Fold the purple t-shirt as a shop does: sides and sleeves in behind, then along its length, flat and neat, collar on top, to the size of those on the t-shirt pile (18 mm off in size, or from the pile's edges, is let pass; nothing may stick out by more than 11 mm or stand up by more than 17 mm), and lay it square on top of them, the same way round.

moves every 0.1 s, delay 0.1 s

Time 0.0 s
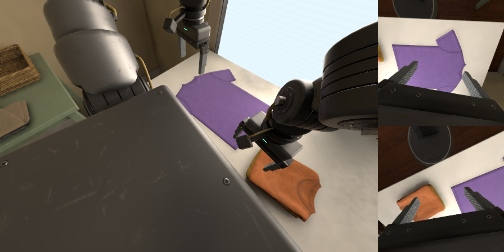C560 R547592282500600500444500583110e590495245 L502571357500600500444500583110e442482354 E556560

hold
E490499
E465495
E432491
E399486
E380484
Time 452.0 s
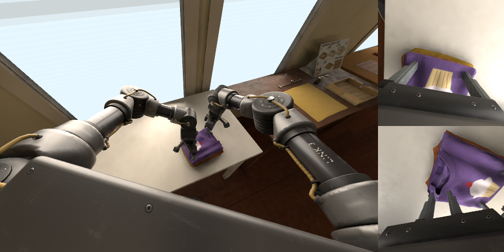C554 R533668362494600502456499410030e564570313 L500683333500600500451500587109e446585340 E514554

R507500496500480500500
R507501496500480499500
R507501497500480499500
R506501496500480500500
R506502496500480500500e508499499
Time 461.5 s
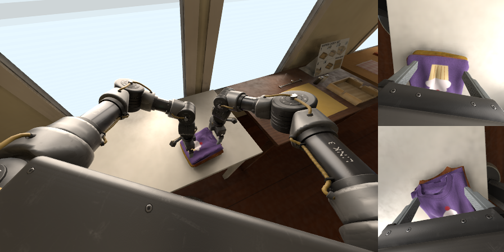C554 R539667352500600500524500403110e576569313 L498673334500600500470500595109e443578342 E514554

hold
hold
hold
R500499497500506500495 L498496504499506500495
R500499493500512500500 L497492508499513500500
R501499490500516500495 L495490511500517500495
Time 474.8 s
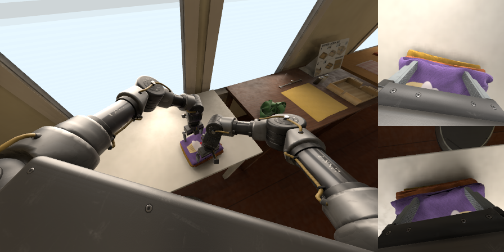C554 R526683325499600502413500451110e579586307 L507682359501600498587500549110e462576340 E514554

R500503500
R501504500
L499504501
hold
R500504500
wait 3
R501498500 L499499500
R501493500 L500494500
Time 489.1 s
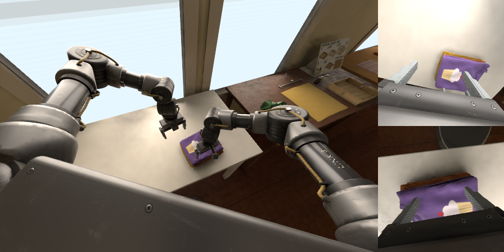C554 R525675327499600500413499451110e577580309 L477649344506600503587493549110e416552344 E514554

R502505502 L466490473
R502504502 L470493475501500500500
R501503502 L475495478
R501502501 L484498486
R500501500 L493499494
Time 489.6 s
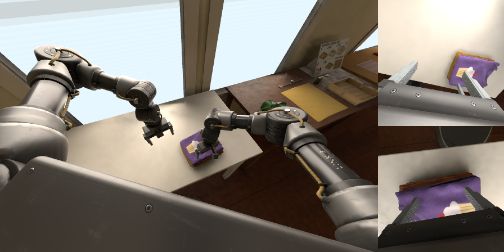C554 R525677328499600500413499451110e576581309 L463645332507600505587491549110e403551340 E514554

hold
hold
hold
hold
R500501500500501499500
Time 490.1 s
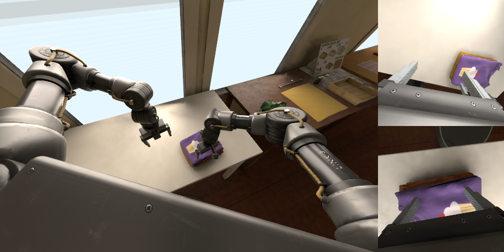C554 R525677328499600500413499451110e576581309 L462645332507600504587492549110e403551340 E514554

R500502500
R501502500
R501501500
hold
hold
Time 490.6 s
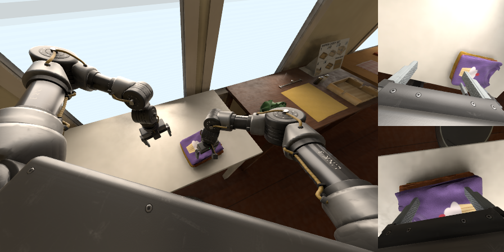C554 R526678328500600500412500452110e576581309 L462645332507600504587492549110e403551340 E514554

hold
hold
R500501500
R500503500
hold
hold
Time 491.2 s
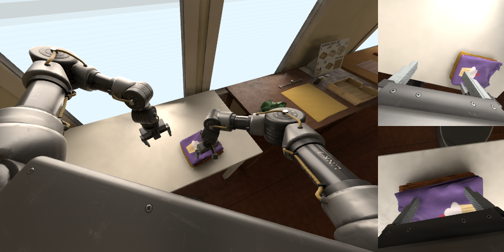C554 R525679328500600500413500452110e576582309 L462645332507600504587492549110e403551340 E514554

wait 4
R501500499
hold
hold
R500500500
hold
R500498500
R501488499501499500500
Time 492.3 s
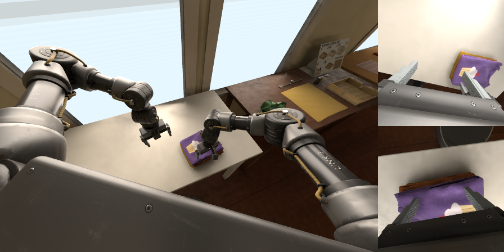C554 R526678328500600500412500452110e576582309 L462645332507600504587492549110e403551340 E514554

R502476499
R504467499500499501500e511476507
R505465498500498501500e512467508 Le501497501
R509464497499496501500e514465507
R512464496499494501500e517469504
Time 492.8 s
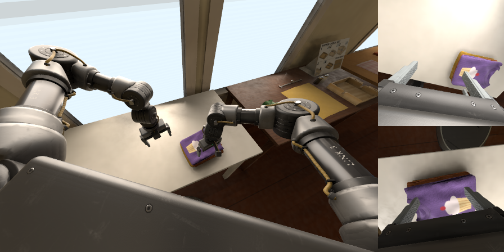C554 R527665327499600501414500449110e581570311 L462645332507600504587491549110e403550340 E514554

R518464496499493501500e521469502
R522465495499493501500e525463500
R527467494499493501500e529463497
R531470493499493501500e533469493
R534474493499493501500e537476489
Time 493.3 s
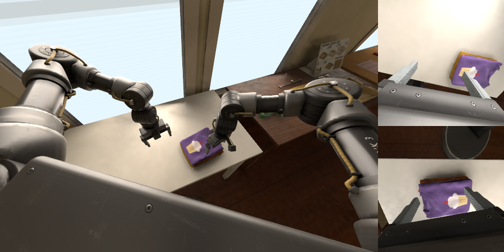C554 R538649325497600499420498440110e594555311 L462645332507600504587491549110e403550340 E514554

R536478493499493502500e538480487
R537483493499494501500
R537487493499494501500
R534493493499495501500
R529496494500496501500
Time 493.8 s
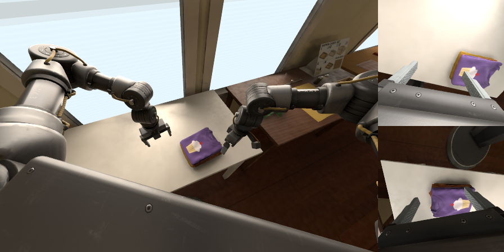C554 R555641322495600498427495432110e610548304 L462645332507600504587492549110e403550340 E514554

R518498496500497500500
R508499498
hold
hold
hold
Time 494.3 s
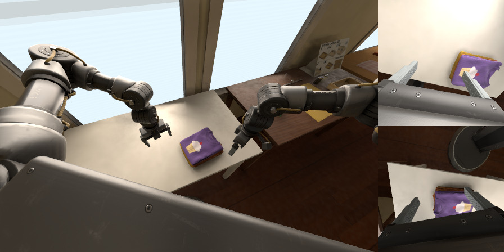C554 R560640320495600498429495430110e615547301 L462645332507600504587492549110e403550340 E514554

R500500500
hold
hold
hold
hold
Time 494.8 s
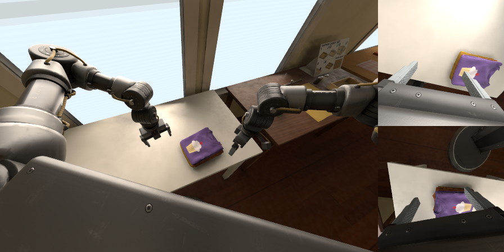C554 R560640321495600498429495430110e615547302 L462645332507600504587492549110e403550340 E514554

hold
hold
hold
hold
hold
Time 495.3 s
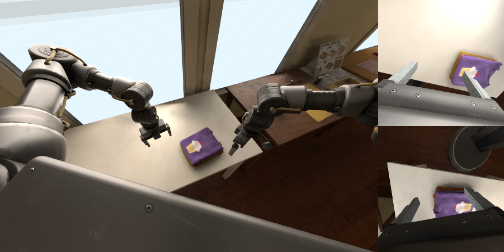C554 R560640321495600498429495430110e614547302 L462645332507600504587492549110e403550340 E514554

done
